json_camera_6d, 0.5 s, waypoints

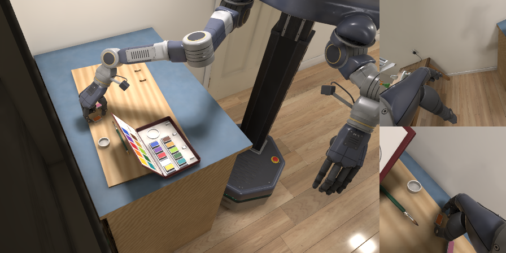R -350 -38 1103, -7 64 77, -73 49 -48, 26, tips 15 18 125, 15 75 126, 6 44 74, -10 40 66, -21 39 60. L 351 111 767, -8 64 77, 51 -63 58, 96, tips 15 12 123, 21 -106 124, 4 -106 125, -13 -107 122, -28 -104 102. Base. Camera 877, 8 -64 -76
{"right": {"position": [-0.350, -0.038, 1.103], "rotation": [0.676, 0.598, -0.431, -0.733, 0.487, -0.475], "gripper": 0.026, "thumb": [0.015, 0.018, 0.125], "index": [0.015, 0.075, 0.126], "middle": [0.006, 0.044, 0.074], "ring": [-0.010, 0.040, 0.066], "little": [-0.021, 0.039, 0.060]}, "left": {"position": [0.351, 0.111, 0.767], "rotation": [-0.857, -0.435, 0.276, 0.510, -0.635, 0.581], "gripper": 0.096, "thumb": [0.015, 0.012, 0.123], "index": [0.021, -0.106, 0.124], "middle": [0.004, -0.106, 0.125], "ring": [-0.013, -0.107, 0.122], "little": [-0.028, -0.104, 0.102]}, "base": [0.000, 0.000, 0.000]}

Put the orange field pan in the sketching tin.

{"right": {"position": [-0.350, -0.032, 1.109], "rotation": [0.676, 0.597, -0.432, -0.733, 0.486, -0.476], "gripper": 0.026, "thumb": [0.015, 0.018, 0.125], "index": [0.015, 0.076, 0.126], "middle": [0.006, 0.044, 0.074], "ring": [-0.010, 0.040, 0.066], "little": [-0.021, 0.039, 0.060]}, "left": {"position": [0.351, 0.110, 0.767], "rotation": [-0.857, -0.436, 0.275, 0.510, -0.635, 0.580], "gripper": 0.096, "thumb": [0.015, 0.012, 0.123], "index": [0.021, -0.106, 0.124], "middle": [0.004, -0.106, 0.125], "ring": [-0.013, -0.107, 0.122], "little": [-0.028, -0.104, 0.102]}, "base": [0.000, 0.000, 0.000]}
